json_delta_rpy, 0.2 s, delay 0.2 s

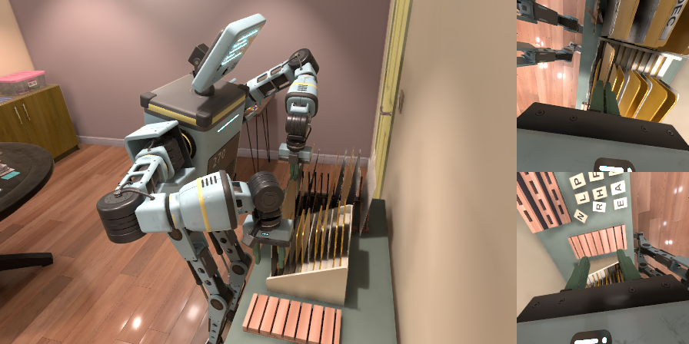R 419 -416 1076, 1 1 -100, -99 -10 -1, 50. L 353 31 1057, -5 0 -100, 99 9 -5, 2. Base. Camera 647 -995 1686, -34 80 -49, 93 36 -5

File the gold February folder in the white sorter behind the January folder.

{"left": {"position": {"x": -0.2, "y": 0.1, "z": -12.7}, "grip": 0.00}}
